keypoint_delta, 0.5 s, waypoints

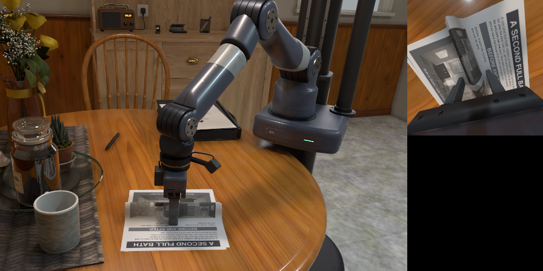R -38 503 732, -1 100 0, 7 0 -100, 51. Camera 517, 2 39 92, 100 -6 0

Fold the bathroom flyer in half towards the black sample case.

R501469500500500495499500506
